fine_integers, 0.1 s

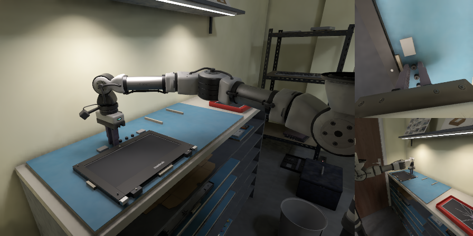R 907 76 25, 0 0 -100, 99 -12 0, 21. Base. Camera 345 513 376, 49 -79 -36, -85 -52 -2
90682,7579,2540,-23440,-20865,-7,2085,0,0,0

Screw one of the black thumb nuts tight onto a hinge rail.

90677,7584,2556,-23449,-20877,-21,0,-1,-15,-3
